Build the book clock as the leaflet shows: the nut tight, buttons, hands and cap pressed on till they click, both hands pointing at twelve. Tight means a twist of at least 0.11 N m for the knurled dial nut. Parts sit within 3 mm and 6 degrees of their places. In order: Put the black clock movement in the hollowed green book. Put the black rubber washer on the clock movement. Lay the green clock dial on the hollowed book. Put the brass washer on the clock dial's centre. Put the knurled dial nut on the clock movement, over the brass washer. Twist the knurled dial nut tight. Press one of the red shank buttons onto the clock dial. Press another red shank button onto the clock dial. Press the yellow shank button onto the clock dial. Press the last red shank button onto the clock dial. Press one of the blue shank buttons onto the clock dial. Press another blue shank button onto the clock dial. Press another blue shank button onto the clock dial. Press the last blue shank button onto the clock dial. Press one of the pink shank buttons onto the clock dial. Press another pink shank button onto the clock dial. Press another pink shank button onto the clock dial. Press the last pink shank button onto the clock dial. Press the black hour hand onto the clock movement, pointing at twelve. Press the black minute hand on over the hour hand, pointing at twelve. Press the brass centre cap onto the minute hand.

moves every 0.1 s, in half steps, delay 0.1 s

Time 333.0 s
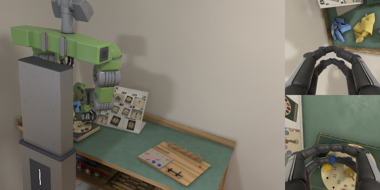C522 R434742690533594489471499404000t518489626i518502624m482515630r482485630e444666628 L381660751524585546446551433000t519504646i518495645m482495646r482504646e375651660

Rr500518490
Rt501502499m500482489r500518489
hold
Rt500502499
Ri500496497
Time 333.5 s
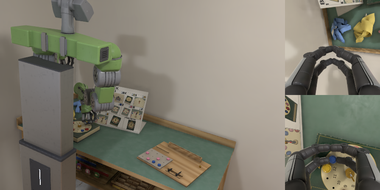C522 R434742690532594490471499404000t518489626i518502624m482515630r482485630e445666628 L381660751524585546446551433000t519504646i518495645m482495646r482504646e375651660

hold
hold
R502504499i500497498m500482490
R502510499
R501514497
R500516496r500518490
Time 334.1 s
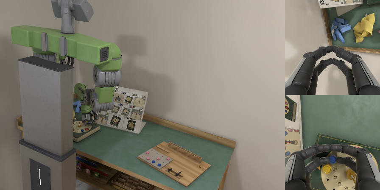C522 R434744690532594489471499404000t518489626i518502624m482515630r482485630e444666628 L381660751524585546446551433000t519504646i518495645m482495646r482504646e375651660

R501518497
R501516497
R501512497m500482490
hold
Rr500518490
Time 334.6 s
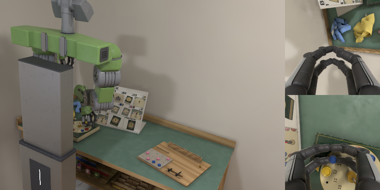C522 R434746690532594490471500404000t518489626i518502624m482516629r482485629e444667629 L381660751524585547446552433000t519504646i518495645m482495646r482504646e375651660

hold
Ri500496497m500481490r500518490
Rt500503499m500480490
Ri500495497
Rr500519490
Rt500502500i500496497r500518490
R500506496t500499502i500502500m500486494r500512494
R500502496t500492503i500514504m500499499r500499499
R500500496t500487504i500522506m500508501r500490501
